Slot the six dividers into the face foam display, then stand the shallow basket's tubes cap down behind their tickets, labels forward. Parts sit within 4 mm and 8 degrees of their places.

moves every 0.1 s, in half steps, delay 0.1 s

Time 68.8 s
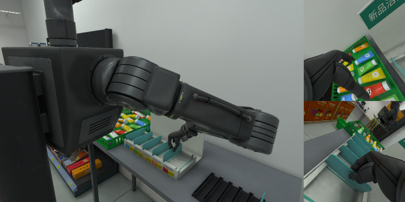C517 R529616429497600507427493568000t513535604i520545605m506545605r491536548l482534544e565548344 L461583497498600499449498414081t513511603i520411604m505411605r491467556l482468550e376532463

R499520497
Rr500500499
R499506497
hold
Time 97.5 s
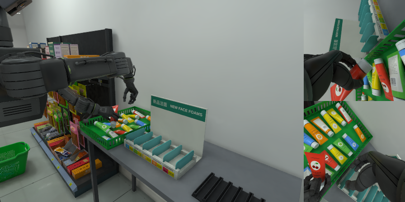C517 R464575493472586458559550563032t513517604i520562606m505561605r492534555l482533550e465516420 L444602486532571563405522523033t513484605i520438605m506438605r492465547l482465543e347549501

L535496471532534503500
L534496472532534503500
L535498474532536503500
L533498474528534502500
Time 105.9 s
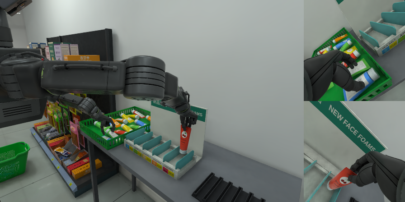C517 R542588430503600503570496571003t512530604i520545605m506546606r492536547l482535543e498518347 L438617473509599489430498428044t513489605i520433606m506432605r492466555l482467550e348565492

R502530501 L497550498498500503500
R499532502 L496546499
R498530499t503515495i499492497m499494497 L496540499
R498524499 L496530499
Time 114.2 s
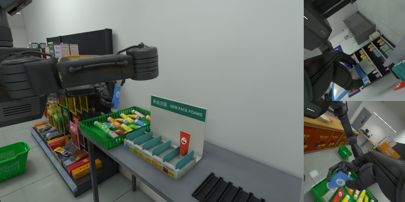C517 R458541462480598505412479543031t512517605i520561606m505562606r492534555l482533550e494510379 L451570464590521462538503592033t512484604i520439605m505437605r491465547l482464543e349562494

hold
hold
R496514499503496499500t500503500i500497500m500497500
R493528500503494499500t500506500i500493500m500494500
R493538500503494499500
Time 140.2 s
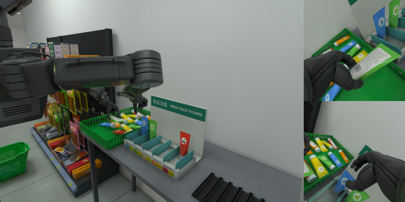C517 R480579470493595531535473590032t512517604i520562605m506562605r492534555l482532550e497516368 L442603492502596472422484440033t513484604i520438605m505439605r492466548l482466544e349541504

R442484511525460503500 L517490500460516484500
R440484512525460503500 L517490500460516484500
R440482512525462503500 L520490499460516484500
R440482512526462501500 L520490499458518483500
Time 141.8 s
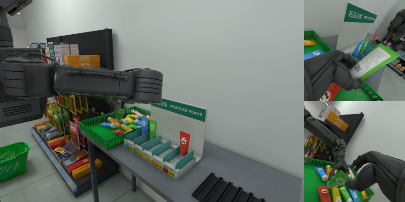C517 R460573474473583548495448586032t512517604i520562605m506562605r492534555l482532550e497527366 L452598490505551414404479482033t513484604i520438605m505439605r492466548l482466544e360555497

R489524512506502499500
R485534519i500496500m500495500
R486534520t500504500i500496500m500495500
R488524514i500496500m500495500
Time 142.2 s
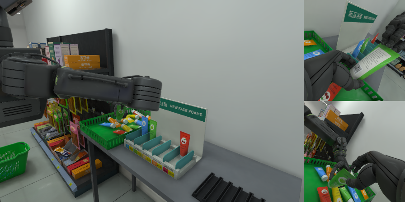C517 R459577477473582550496447585023t513522604i520557605m506556605r492534555l482532550e496532367 L452598490505552414404479482033t513484604i520438605m505439605r492466548l482466544e360555497

Rt500503500i500496500m500495500
Rt500503500i500496500m500495500
Rt500504500i500496500m500495500
Rt500504500i500496500m500495500
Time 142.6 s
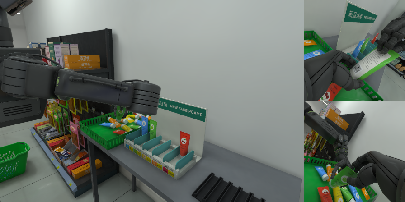C517 R458580478473582551496447584012t513526604i520552605m506549605r492534555l482532550e496536369 L452598490505552414404479482033t513484604i520438605m505439605r492466548l482466544e360555497

Rt500504500i500496500m500495500
Rt500504500i500496500m500495500
Rt500499500i500496500m499500500
Ri499495500 L499498497
Ri499495500
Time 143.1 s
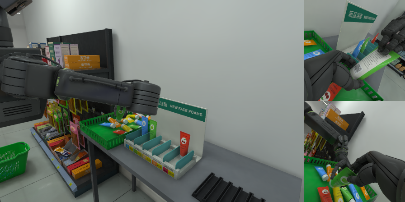C517 R458580478473582551496447584007t513528605i520547605m506546606r492534555l482532550e496536369 L452598490505552414404479482033t512484604i520438605m505439605r492466548l482466544e360555497

Rt500504499i499500500m500497499 Lt500489498i500506499m500505499
Rt501511498i499499499m500495498r500500499l500501499 L498498499t501500500i500500501m500501500
Rt501516495i499496497m500493496r500500497l500500498 L499496502t500501500i500499500m500499500
Rt501515495i499494497m500493496l501500498 Lt500501500i500498500m500498500
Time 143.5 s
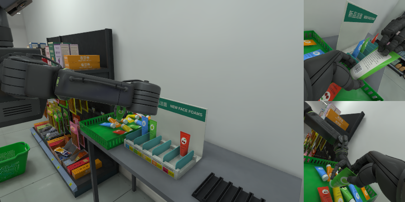C517 R458580478473582551496447584005t513529604i520546606m505546605r492534555l482533550e496536369 L452598490505552414404479482035t512486604i520437606m505438605r492466548l482466544e360555496

Ri499493497m500492496l501500498 L498490510t500501500m500498500
Rr500500498l501500498 L496482524t500502500i500497500m500497500
R502498497499502502500r500500498l500500498 L490478542506496502500t500503500i500497500m500497500
R507498493496506499500r500500498l500500498 L480482557514490505500m500497500r500500503l500501503
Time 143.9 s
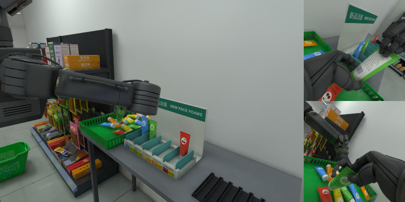C517 R458580478473582551496447584003t513530604i520546605m506545605r492534552l483533548e496536369 L452596492505552414404479482039t512487604i520435606m505436606r492466548l482466544e360554497

R516496487491514499500 L471494560524484507500r500501503
R526494479487522498500r500500498l500500498 L461510553532480510500r500501503
R538494470481528499500e510450490 L456522542536476511500r500500504l500500503e442470521
R544492465477534498500e510440490 L456528535538474512500
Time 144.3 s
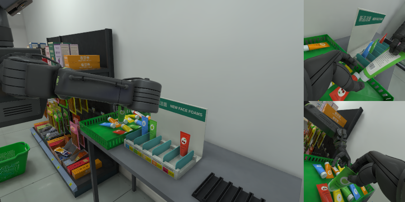C517 R461580477477584549502450587003t513530604i520545605m507545605r492533550l482533545e496533368 L448596502509562422407478472044t512489604i520433606m505433606r492467551l482467546e355551499

R550492464474538499500r500501499l500501499 L456530532540474513500r500499503
R552492463472540498500 L457530534540474513500r500500502l501500501
R552492463472540498500 L457530534540474513500l501500501
R552490463472538498500 L457530534540474513500
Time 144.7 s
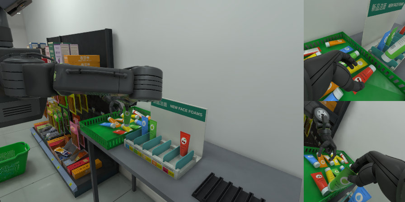C517 R469579471487591540521463591003t513530604i520545605m507545605r492534548l482534544e498524366 L441602509514579440414480453044t512489604i520433606m505433606r492466555l482467549e345545502

R552492463472538498500m498491496r500501499l500501499 L458532532540476513500l500500501
R552492463472538498500 L458532532538476512500
R552492463472540498500e497460508 L458532532538476512500
R554494464472540498500e495460514 L458532532540474513500
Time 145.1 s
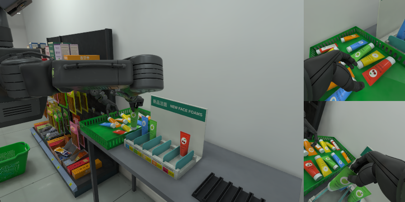C517 R480578463496597525544479587003t513529604i520545605m506545605r492535548l482535543e498515365 L433609517515592465425487435044t512489604i520433606m505433606r492466556l482467550e338542503

R553500469473538496500t502514495m499492496r499501499e496470517 L462530530538476512500
R553512476473534496500e496484524 L469526527533478508500
R550528484478530497500e496498531 L478518521525484505500
R545544495484522499500 L488508511
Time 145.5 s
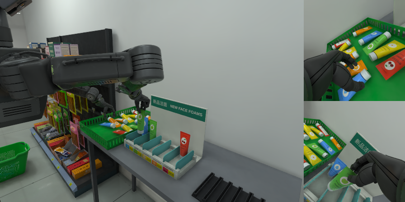C517 R489578459501599512560490579003t513529604i520545605m505545605r491536547l482535543e497511367 L427614522512598485435496424044t512489604i520433606m505433606r492466556l482467550e335543502

R533548501491514499500
R521540505
R509526504
hold
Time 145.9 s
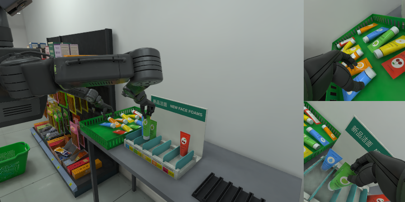C517 R496586458503600504568496573003t513529604i520545605m505544605r491536547l482535543e497514371 L425615524511599491438500422044t512489604i520433606m505433606r492466556l482467550e335544502

hold
hold
hold
R502502501500498500500 L499508502508496496500
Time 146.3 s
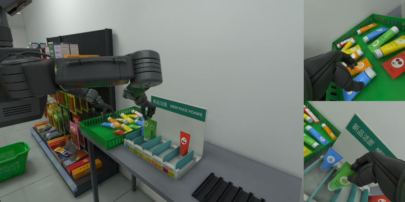C517 R496587459503600504568495573003t513529604i520545605m505544605r491536547l482535543e497515372 L425615524511599491438500422044t512489604i520433606m505433606r492466556l482467550e335544502

R505504503500496500500t500514495i499495498 L498518503514492490500
R507512507500492500500 L497532505522488486500
R505520506500492500500 L497540505524486483500
R505528503 L498548503519488487500
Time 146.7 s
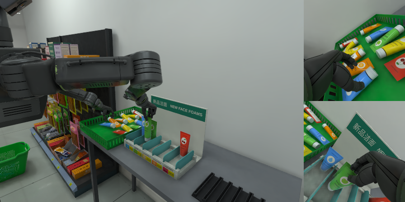C517 R497589460503600504566495575003t513529604i520545605m505545605r491536547l482535543e497516372 L425619526517599501442511419044t512489604i520433606m505433606r492466556l482467550e334548501

R502532501 L500550500511494491500
R498532499 L499548497
R498526499 L498540499
R499518497 L498526499
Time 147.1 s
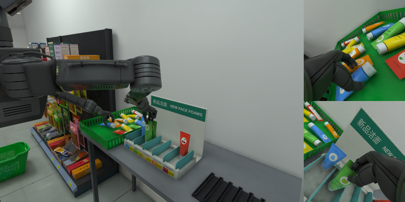C517 R498594460503600504565495576003t513529604i520545605m505545605r491536547l482535543e496519373 L425627526522597508446519418044t512489604i520433606m505433606r492466556l482467550e335555497

R499510497 L498512499
hold
hold
R498500499
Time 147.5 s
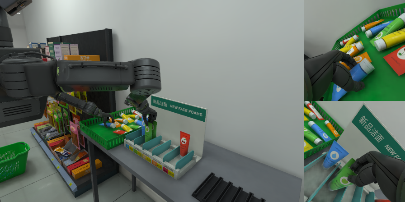C517 R498596460503600504565495576003t513529604i520545605m505545605r491536547l482535543e496521374 L425630526522597508446519418044t512489604i520433606m505433606r492466556l482467550e336557496

hold
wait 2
R498498496t500507498i499497499m500496498 Lt500495500i500505500m500505500
Rt500501500i500499500m500499500 L499500497
R496498495t500499500i500501500m500501500 Lt500495500i500505500m500506500
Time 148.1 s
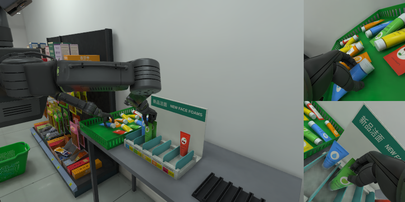C517 R497597460503600504565495576005t513528605i520546605m505545606r491536547l482535543e496521374 L425630526522597508446519418038t512487605i520436606m505436606r492466556l482467550e336557496

R495500494t500499500i500502500m500502500e499496504 Lt500501500i500506500m500501500
R495500494t500498500i500503500m500502500 Lt501500500i500501500
R495500494t500498500i500503500m500503500 Lt501491499i500504499m500505498r500500499l500500499
Rt500498500 Lt501481496i499506498m500509497r500500497l500500498
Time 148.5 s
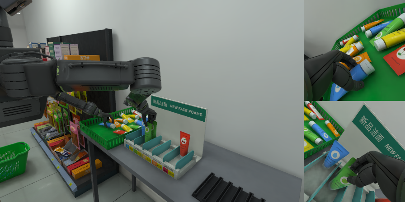C517 R497597460503600504565495576009t513526605i520548605m505547606r491536547l482535543e496520374 L425630526522597508446519418037t513488605i520438606m505437606r492466556l482467550e336557496

R498498496t500500499 Lt501477495i499510498m500511497
Ri500502500m500501500 Ll501500498
Rt500501500m500503500r500500501l501498502 Li499511498m499511497r500500498l501499498
Ri500502500r500498505l501498504 Lr500500498
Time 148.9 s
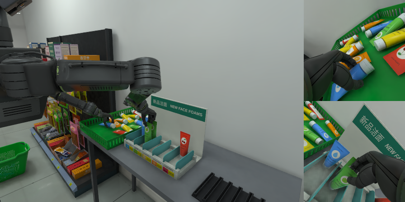C517 R497597459503600504565495576011t513526604i520550605m505549606r491536547l482535543e496520373 L425630526522597508446519418034t512485604i520439605m506438605r492466553l482467548e336557496

Rr500499504l500499503 Lt502478495r500500498l500500498
R498492496t500495500i500506500m500506499r500498504l500500502 L498490499
R496480495500498500500t500491500i500510500m500510499r500498503l500500501 L498474499r500500498l500500498
R492460494m500509500l500500501 L498448499e493472514
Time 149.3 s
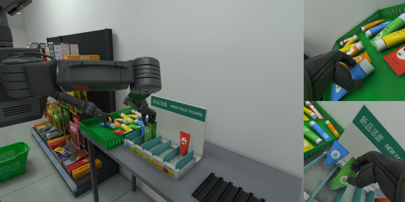C517 R497596459503600504565495576018t513524604i520554605m505554605r491534552l482533547e496520373 L425629526522597508446519418034t512485605i520439605m505438605r492467550l482467545e336557496

R486438495r500500502l500500501 L497424498e486458520
R473430511495500504500l501500501 L501404496503500499500r500499498l500499499
R458432536490500508500l501500501 L503392492507504500500
R442440562485500511500r500501501l501500501e475456578 L510404485513510502500
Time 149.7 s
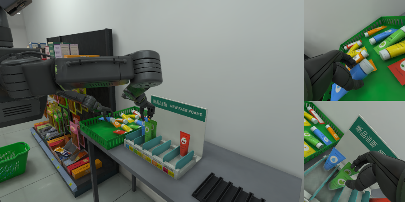C517 R494586460502600503565497576031t513518604i520561605m505562605r491533554l482533548e497515372 L426616526522597509446520418034t512485605i520439605m505438605r492466548l482466544e333551499

R434446578483498515500l500500501 L517432475522520503500
R431450586483498515500r500501501l500500502 L523462467529526503500m500511497r499499499l500499499
R429452585483498515500 L526480462534528504500
R430454583483500515500 L527488461535530505500
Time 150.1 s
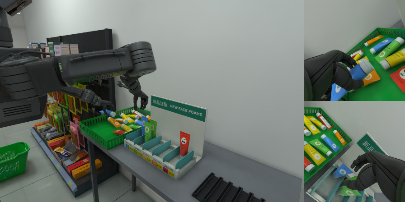C517 R481576475493599491564512576032t513517604i520561605m505562605r492534555l482533550e490508390 L429605522522595522435531431034t512485605i520439605m505438605r491465547l482465543e332547500

R432454580483500515500 L529492459535530505500
R442460569485500514500e442496584 L529494459534530504500e520508499
R453470553489498509500 L527494461535530502500
R470480533494498505500 L527492461535530502500
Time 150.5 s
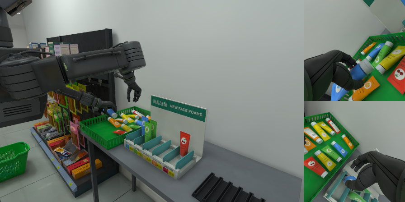C517 R471570487485597481562524575032t513517604i520561605m505562605r491534556l482533550e482507402 L434604517524591535424540448034t512485605i520439605m505438605r491465547l482465543e334549500

L527492461537530503500
L529494459535530505500
L527494461535530505500
L527494461534530504500
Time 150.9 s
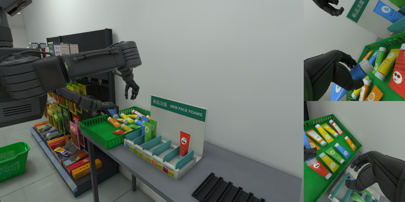C517 R468568490484597479561526575032t513517604i520561605m505562605r491534556l482533550e478507407 L439603511529582549416547472034t512485605i520439605m505438605r491465547l482465543e336551500

L526494462534530504500
L525496464534530504500
L526496462535530505500e522502500
L526494462537530503500e523500502
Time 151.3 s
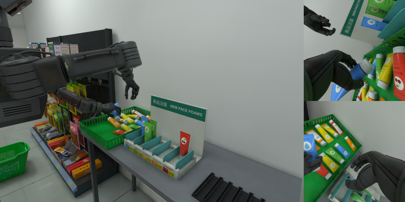C517 R468568490484597480561526575032t513517604i520561605m505562605r491534556l482533550e478507407 L444602505537572559412547498034t513485605i520439605m505438605r491465547l482465543e339552499

L526494462537530503500
L526494462534530504500
L525494464534530504500
L525494464534530504500
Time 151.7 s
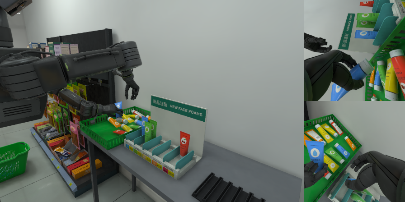C517 R469568490484597480561526575032t513517604i520561605m505562605r491534556l482533550e478507407 L449600499547559566413543523034t513485605i520439605m505438605r491465547l482465543e343553499

L525494464535530502500
L527496465537530503500
L525496464535530505500
L525494464535530505500e528492502
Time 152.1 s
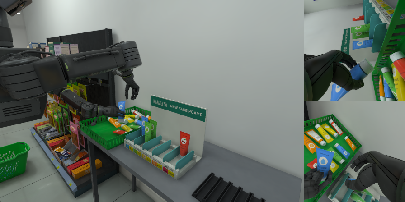C517 R469568490484597480561526575032t513517604i520561605m505562605r491534556l482533550e478507407 L454599493557546568418533547034t513485605i520439605m505438605r491465547l482465543e346553499

L525494464534528504500e529488503
L526494467534528504500
L527496465534530504500
L524494468534528504500
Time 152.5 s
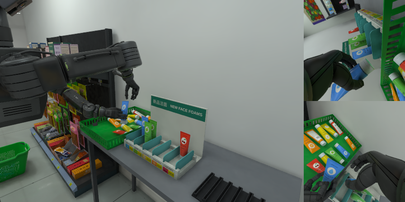C517 R469568490484597480561526575032t513517604i520561605m505562605r491534556l482533550e478507407 L459598488568534565427519566034t513485605i520439605m505438605r491465547l482465543e350551500

L519496472529524503500
L515494479520518502500
hold
hold
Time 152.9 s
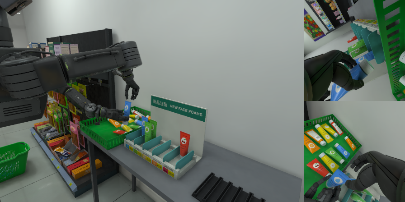C517 R469568490484597480561526575032t513517604i520561605m505562605r491534556l482533550e478507407 L462598483576525560437506577034t513485605i520439605m505438605r491465547l482465543e354550500

hold
hold
R492514494502506497500t500505500i499496500m500495500
R486528493502510494500
R484540489502510494500t500505500i500496500m500495500
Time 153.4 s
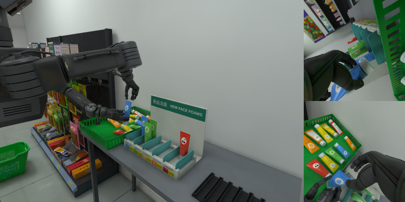C517 R468570489484597480563525574028t513519604i520560605m505559605r491534556l482533550e478507407 L463597483576525560437506578034t513485605i520439605m505438605r491465547l482465543e354550500

R486542488t500504500i500496500m500495500
R491530492t500504500i500496500m500495500
Rt500504500i500496500m500495500
Rt500504500i500496500m500495500
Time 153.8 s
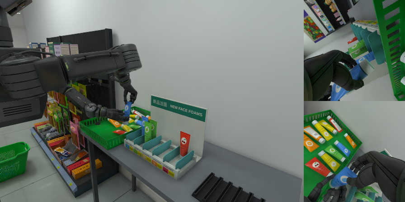C517 R466576488486597481566523571017t513525604i520555605m505553605r491534556l482533550e478509408 L463597483576525560437506578034t513485605i520439605m505438605r491465547l482465543e354550500

Rt500504500i500496500m500495500
Rt500504500i500496500m500494500
Rt500504500i500496500m500494500
Rt500505500i500495500m500498500
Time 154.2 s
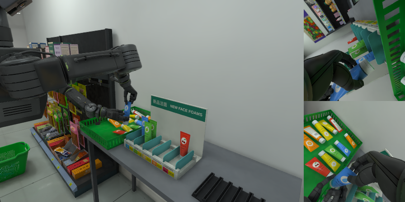C517 R466576488486597481566523572007t513529605i520550605m505547606r491534556l482533550e478509408 L463597483576525560437506578034t513485605i520439605m505438605r491465547l482465543e354550500

Rt499500500i500495500m500500499
Rt500500499i500495500
Rt500506498i499499499m500495498
Rt501513496i499498498m500493498r500500498l500500499 Lt500489498i499505499m500505499
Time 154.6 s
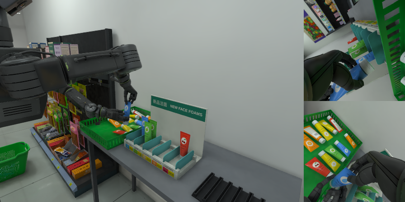C517 R466576488486597481566523572006t513528605i520546606m505547605r491534556l482533550e478509408 L463598483576525560437506578034t513485605i520439605m505438605r491465547l482465543e354550500

Rt502518494i499496497m499492497l501500498 L498498496t501500500i500501500m500501500
Ri499494497m499492496r500500497 Lt500501500i500499500m500499500
Ri499494498m499491496l501500498 L496498495t500501500i500498500m500498500
Rt501515495r500500498l500500498 L490494490t500501500i500497500m500497500
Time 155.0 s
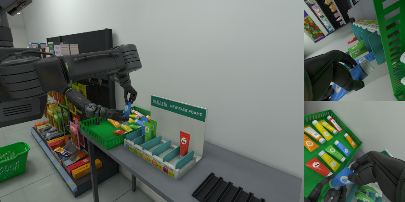C517 R466576488486597481566523572003t513531604i520546605m505546606r492534553l483533548e478509408 L462597483576525560437506578037t513487605i520438606m505437606r491465547l482465543e354550500

Rr500500498l500500498 L475490480t500502500i500497500m500497500
R502498494501500498500 L465488473496496502500t500504500i500496500m500497500
R505498486502500497500r500500498l500500498 L460490470487488501500t500502500i500496500r500500501l500500501
R514498473506500495500 L467496477477480501500r500501505l500502504e490502500
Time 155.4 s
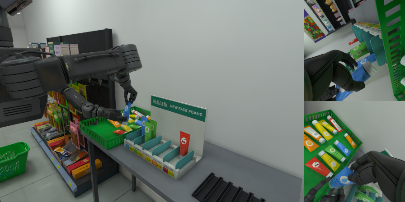C517 R466576488486597481566523572003t513531605i520546605m505545606r492534551l482533546e478509408 L458596480575526560436507577044t513490605i520434606m505433606r491465547l482465543e352549500

R526496455511502491500m499491495r500500498l500501498 L481504492469474503500t500499500i500499500r500501504l500501503
R541496438519502487500e543476435 L494508501466472503500l501502504
R552498422524502483500 L503512507463470504500t500499500r500500502l500500502
R556510420524502483500r500501499l500501499 L503512509464470502500
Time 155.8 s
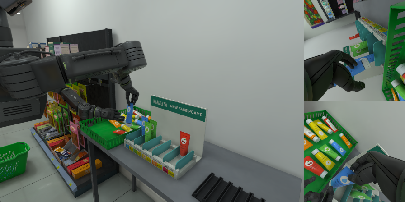C517 R473576479494599492568510573003t513531605i520546605m505545606r492534549l482534544e485506397 L455598479564541565424520562044t513489605i520432606m505433606r491466551l482467547e351551500

R554524430521502483500 L504512512464470502500r500500502l500500501
R546540452515500486500 L504512512464470502500r500500502l500500501
R534550475508500491500 L503512514463468504500
R523550492505500496500r500501499 L501512516463468504500r500500502l501500501
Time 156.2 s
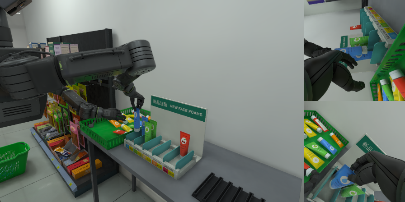C517 R481581470502600502569497573003t513531605i520546605m505545606r492535548l482535543e491507388 L455600481553554565415529544044t513489605i520432606m505433606r491466554l481466548e352553499

R513538502 L501512516463470504500
R506522502 L503510514464470502500e515504496
R500510500 L503510514464470502500l500501501
L503512514464468502500
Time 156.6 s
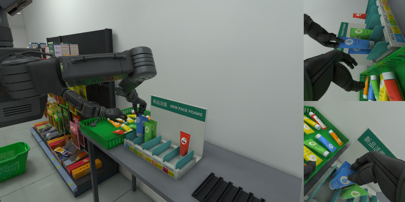C517 R484587471503600503569496573003t513531605i520546605m505545606r492535547l482535543e492512387 L455603484540569560409535520044t513489605i520432606m505433606r492466555l482466549e354555498

L503512514463468504500
L503512514463470504500
L503512514463470504500
L500512517464470502500
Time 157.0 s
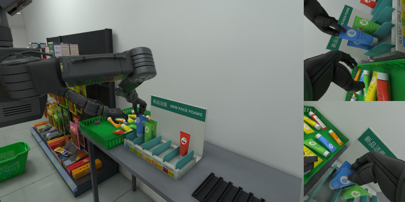C517 R484587471503600503569496573003t513531605i520546605m505545606r492536547l482535543e492513387 L456606487527584548406534492044t513489605i520432606m505433606r492466555l482467550e357556496

L503512517464468502500
L503512517464470502500
L501514516463470504500e514500497
L500514517463470504500e513498499
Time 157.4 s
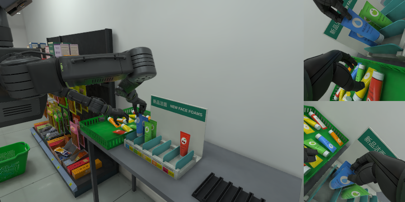C517 R484587471503600503569496573003t513531605i520546605m505545606r492536547l482535543e492513387 L456609489519592535409530471044t513489605i520432606m505433606r492466555l482467550e358557496

Re497494505 L500512517463468501500e511500498
L500514517464468502500
L500514517464470502500
L500514517463470504500
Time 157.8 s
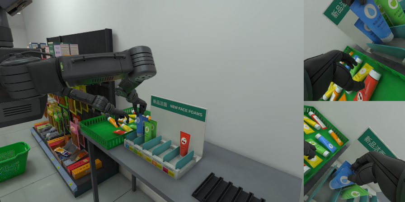C517 R484587471503600503569496573003t513531605i520546605m505545606r492536547l482535543e491512388 L456612492513598516417519448044t513489605i520432606m505433606r492466555l482467550e359557495

L500514517463470504500
L501512516466472503500
L500512514472476502500
L500506510480482501500
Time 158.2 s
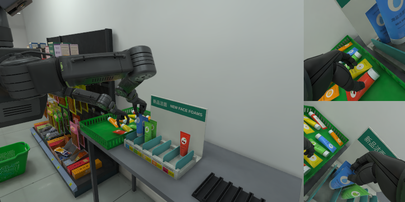C517 R484587471503600503569496573003t513531605i520546605m505545606r492536547l482535543e491512388 L456615495509599495428503431044t513489605i520432606m505433606r492466555l482467550e361558494

L499504504488490499500
hold
hold
hold
